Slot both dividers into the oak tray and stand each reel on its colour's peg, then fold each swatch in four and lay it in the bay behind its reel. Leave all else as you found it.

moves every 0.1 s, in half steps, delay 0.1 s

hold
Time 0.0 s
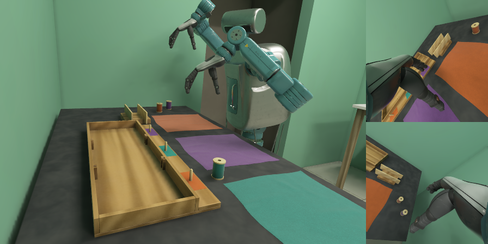C515 R499485554500600500400500491096t515488623i523605624m506606625e522449629 L521527469500600500600500509096t515512623i523394624m506394625e595523443

hold
Li501500500
Li502500500m501500500
Li502500500m502500500
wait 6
Ri501500500
Ri502500500m501500500
Rm502500500
Rm502500500
hold
Ri501500500
hold
Ri500498501 Li501502501
R489514509504500501500t500505501i500491501m500494500 L480502508496498499500t500495501i500509501m500506500
R473538525510500501500t500511501i500486501m500488500 L451504522490494497500t500489501i500514501m500512500
R461554536513500500500t500512501i500488500m500488500 L432506533486490498500t500488501i500512500m500512500
R458556537513500500500t500513500i500490500m500488500 L431508532486488498500t500487500i500510500m500512500
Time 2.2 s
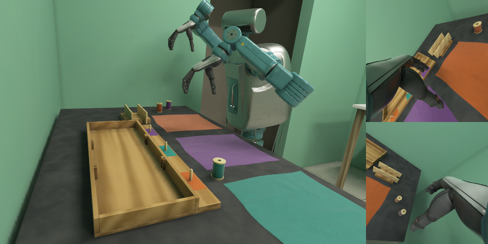C515 R496489557500600504400500491089t515493624i524596626m506600625e520451630 L516528471501600497599499511090t515507624i523404626m506400625e593514440

R461554536514500502500t500512500i500489500m500488500 L431508530488488498500t500488500i500511500m500512500e443318513
R457560541516500503500t500512500i500489500m500488500 L422508533486488498500t500488500i500511500m500512500e412334538
R450568544516500501500t500512500i500489500m500488500 L413512541484490497500t500488500i500511500m500512500
R447572546516500501500t500511500i500488500m500488500 L407512545484490499500t500489500i500512500m500512500
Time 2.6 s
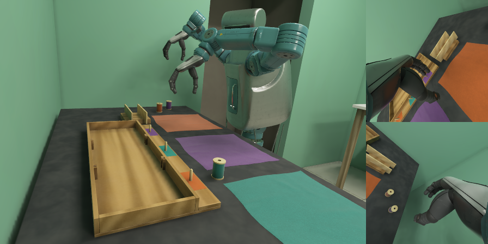C515 R487501565498599514400500491059t515509624i524582626m506585625e516456634 L501530477505599486598498520059t515491624i523418626m506416625e579476443

R450570544518500502500t500510500i500489500m500488500e485526514 L407510545484488499500t500490500i500511500m500512500
R451570545518500502500t500509500i500494500m500495500 L407510545484488499500t500491500i500506500m500505500e380468583
R449570546516500503500t500504500i500496500m500495500 L407510545484488497500t500496500i500504500m500505500e386508572
R449572546516500503500t500503500m500496500 L407512545484488497500t500497500m501504500e395534564
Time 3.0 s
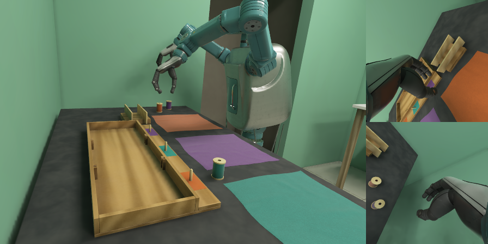C515 R476516576498596527400500491033t515521625i524569626m506571625e512463638 L481532486510596474596498528034t515479625i524431626m506429625e553460460

R452568543516500501500t500501500m500499500 L412512543484490499500t500499500m500501500e403548565
R462554534514500502500t500505499i500497499m500498499 L429510536487492500500t500495499i500503499m500502499e425566543
R473538525510500501500t500501500i500500499m500499500e494514500 L450508526492494499500t500499500i500500499m500501500e444592517
R479530518508500501500t500504499i500498499m500497499e494514500 L465506518494496500500t500496499i500502499m500503499e455620502
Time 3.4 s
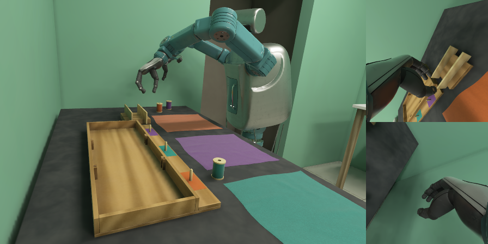C515 R466530585497592538400500491027t515525624i524567625m506569625e509470639 L463534495515592464593499536028t515475624i524433625m506432625e532470473

R485520514506500502500t500500501i500502500m501500500 L479504506496498501500t500501500i500499500m500499500e473602498
R491512508 L492504498498498499500t500500501m500499500e490550499
Rm500501501 Lt500501501i500498501m500499501
hold
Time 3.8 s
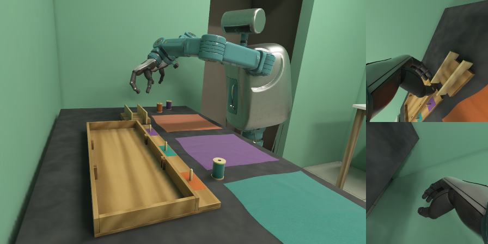C515 R462535589496591542400500491025t515526625i524567625m507567625e508472639 L458535497516591462592499539026t515474624i523434625m506432625e526489473

Rt500500499
L514492488502504501500e518488477
L541474471507508504500e545468447
L564458454513510506500e576452424
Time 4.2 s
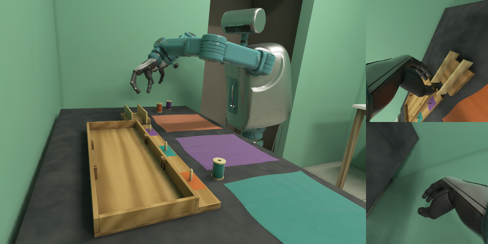C515 R462535589496591542400500491026t515526624i524567625m506568626e508472639 L460534496516591462593500538027t515474625i524432626m506432626e527488472

L578452443515514505500e597448416
L577454445516514503500e604458427
L566460452516512503500
L544474470510508501500
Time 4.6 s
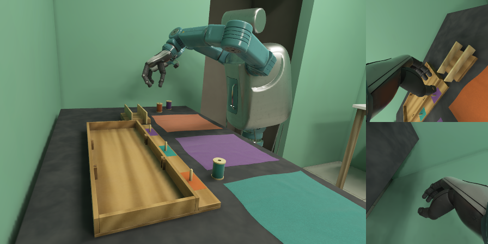C515 R463535588496591542400500491026t515526624i524567625m506568626e508472639 L474525485508595470596501529027t515474625i524432626m506432626e547478455

L519488487
L503498499500500500500
L498500499
hold
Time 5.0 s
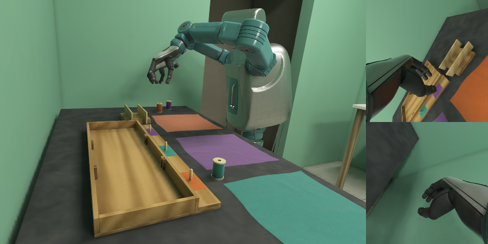C515 R463535588496591542400500491026t515526624i524567625m506568626e508472639 L480522482506596474597501525027t515474625i524432626m506432626e555478450

hold
L499498496
L499496491499498502500
L501494484499496504500e512494496
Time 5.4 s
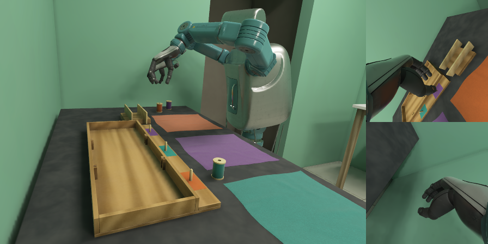C515 R463535588496591542400500491026t515526624i524567625m506568626e508472639 L480522481506596474597501525027t515474625i524432626m506432626e555478450

L501490477498496506500e519490494
L501488471496496507500e519492494
L501488465496494507500e524492491
L503486459497492510500e531490489
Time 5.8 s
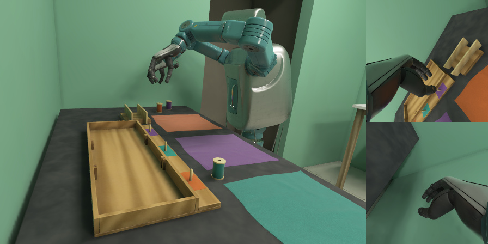C515 R463535588496591542400500491026t515526624i524567625m506568626e508472639 L480520476503596473596505528027t515474625i524432626m506432626e558477449

L505484453496492511500e533492490
L506484449496492511500e538494487
L509486446496492511500e540496488
L510486444498492514500e542502487
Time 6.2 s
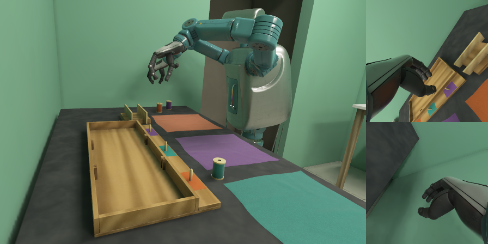C515 R463535588496591542400500491026t515526624i524567625m506568626e508472639 L480516466497595470593513533027t515474625i524432626m506432626e565475446

L512488443499492515500e544504487
L514492444499492515500e547510486
L516494446501492515500e547516486
L514500450503494516500e546518488
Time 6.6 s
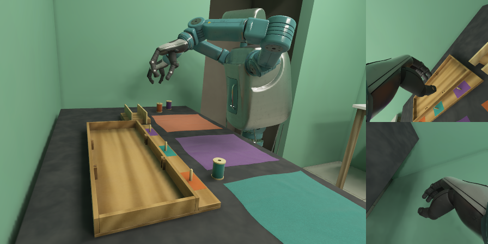C515 R463535588496591542400500491026t515526624i524567625m506568626e508472639 L483514454489595469589523539027t515474625i524432626m506432626e575476443

L513506454504494514500e544524487
L512510462506496515500e537530489
L507516471508500515500e535534490
L501520484507504517500e530542491
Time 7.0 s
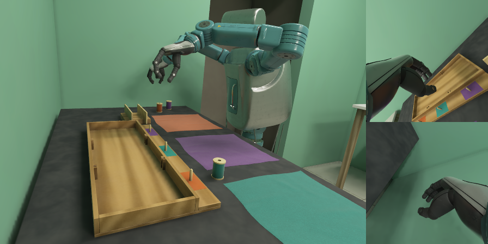C515 R463535588496591542400500491026t515526624i524567625m506568626e508472639 L485515444480594472585531543027t515474625i524432626m506432626e584482441

L495522496510506516500e524548491
L489524509510508516500e510550495
L483526520510510516500e501550496
L475528530512512514500e497554497
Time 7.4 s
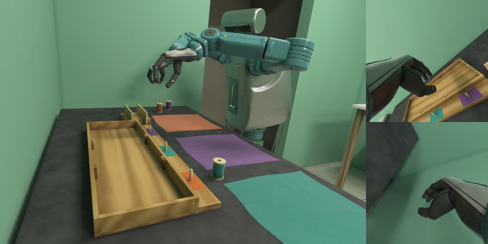C515 R463535588496591542400500491026t515526624i524567625m506568626e508472639 L484519444467592480582539542027t515474625i524432626m506432626e589492439

L472530535515512511500
L465536535515508507500e470558503
L461536536516504501500e463538505
L461542536516498495500e446540510
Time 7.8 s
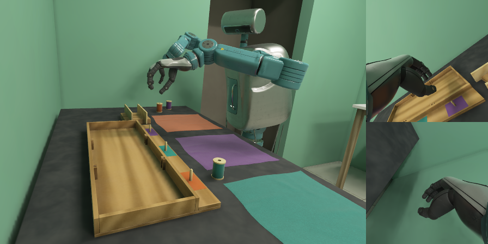C515 R463535588496591542400500491026t515526624i524567625m506568626e508472639 L477526451459591492582541539027t515474625i524432626m506432626e586505439

L457552541517496487500e432548515
L455552546515496480500e424540521
L458546556511498474500e415528527
L462536565505500472500e412514532
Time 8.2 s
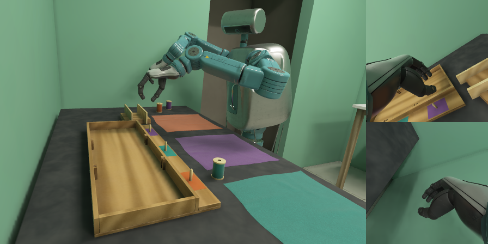C515 R463535588496591542400500491026t515526624i524567625m506568626e508472639 L469536460467594503585528545027t515474625i524432626m506432626e572514442

L464530572501502471500e410504538
L467520575496506473500e413492541
L473510575490508473500e417480542
L479502571485508476500e422470544
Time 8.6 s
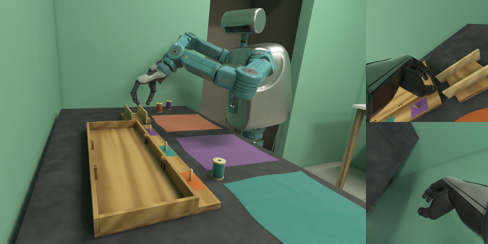C515 R463535588496591542400500491026t515526624i524567625m506568626e508472639 L462543475487599504589509544027t515474625i524432626m506432626e553515450

L481494565482506477500e430464546
L486488556481506481500e438460547
L491484547478504484500e448458544
L494480538475502486500e455456542
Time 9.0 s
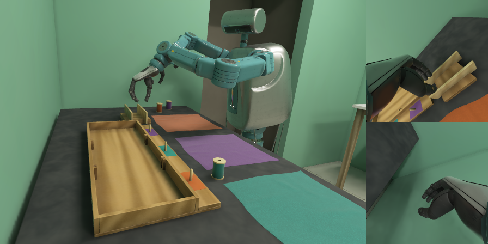C515 R463535588496591542400500491026t515526624i524567625m506568626e508472639 L458542489504600491592499539027t515474625i524432626m506432626e537508460

L494476532477502488500e462456540
L496474524478502491500e469460536
L499474516479500493500e477464532
L498476512483498494500e480468529
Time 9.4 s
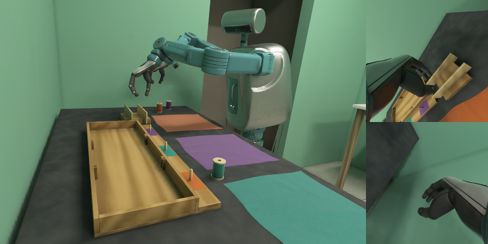C515 R463535588496591542400500491026t515526624i524567625m506568626e508472639 L457537495513596474593498538027t515474625i524432626m506432626e529498469

L499478510484498497500e486472523
L498482506488500498500e490480518
L499486502492500499500e494484513
L501492503496498499500
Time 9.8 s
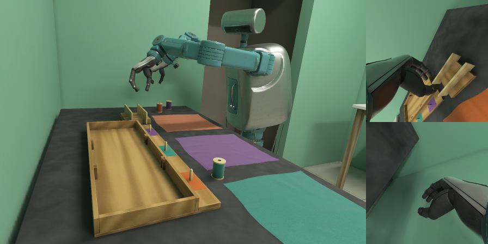C515 R463535588496591542400500491026t515526624i524567625m506568626e508472639 L457532497516592463592500539027t515474625i524432626m506432626e525493474

L499498502498500499500
hold
L501500498500500500500
hold
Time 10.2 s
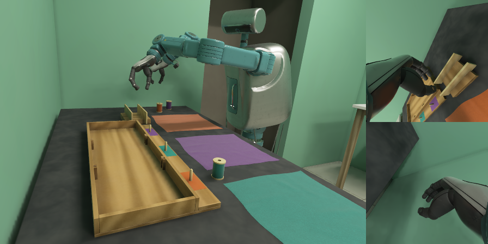C515 R463535588496591542400500491026t515526624i524567625m506568626e508472639 L457531497516591461592500539027t515474625i524432626m506432626e525491475

L500502500
R500502500 L500516500
L500526500
R500502500 L500520500
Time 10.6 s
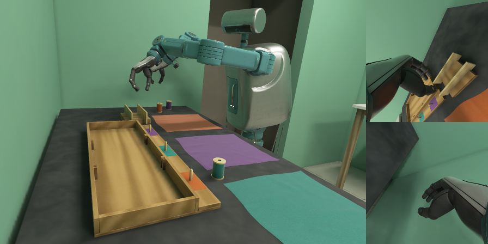C515 R463535588496591542400500491026t515526624i524567625m506568626e508472639 L457534497517591461592500539027t515474625i524432626m506432626e525492475

hold
hold
hold
hold
R498506499e489530509 L500506500e496522501
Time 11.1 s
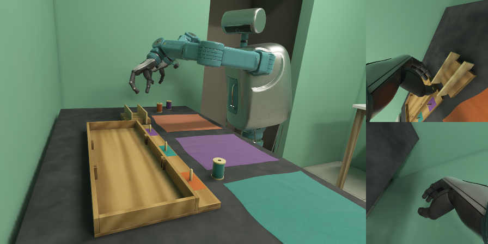C515 R463535588496591542400500491026t515526624i524567625m506568626e508472639 L457535497516591461592500539027t515474625i524432626m506432626e525493474

R498522499501498498500e473586518 L497522501501500498500e489570501
R497542501e463632522 L496542501e484610503
R497550501e466646514 L498550499e483622507
R500542500e472640503 L501540498e484614511
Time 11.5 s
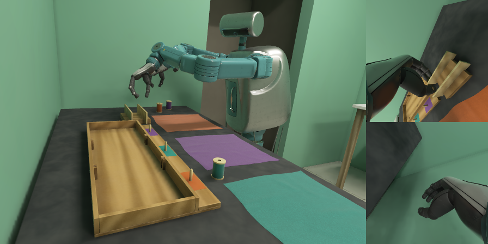C515 R462541588497591542400501490026t515526624i524567625m506568626e504488642 L457542497517591462592499539027t515474625i524432626m506432626e523507475

R502526501e480624496 L503524499e486586510
R501508503501502503500e492594491 L503508499
Re499548489 L504498499497500501500
R504496499
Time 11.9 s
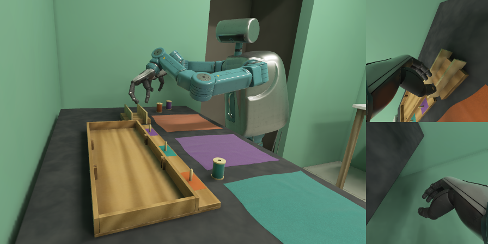C515 R462546589496591542400500491026t515526624i524567625m506568626e499514642 L457546497517591462592499539027t515474625i524432626m506432626e520524476

L500502500
hold
L499504502
L499518502
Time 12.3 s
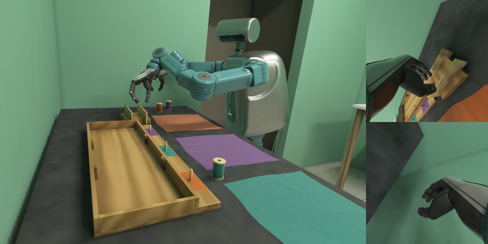C515 R463546589496591542400500491026t515526624i524567625m506568626e499516641 L457546497517591461592500539027t515474625i524432626m506432626e521524476

L499536502
L500544500
L500542500
L500540500
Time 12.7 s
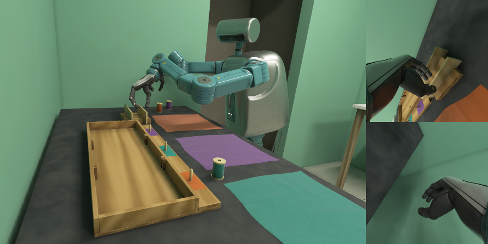C515 R463546588496591542400500491026t515526624i524567625m506568626e499516641 L457553497517591461592500539027t515474625i524432626m506432626e521527476

L500536500
L500522500
hold
hold
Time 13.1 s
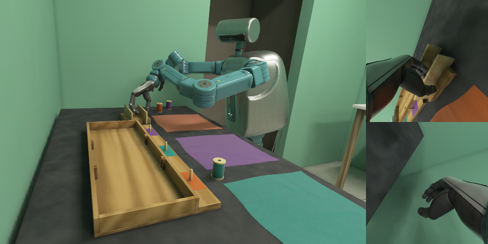C515 R463546588496591542400500491026t515526624i524567625m506568626e499516641 L457559497517591461592500539027t515474625i524432626m506432626e523531476

L500500500
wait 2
Lt500493500i500506500m500506500
hold
Lt500493500i500506500m500506500
Lt500494500i500506500m500506500
Lt500494500i500506500m500506500
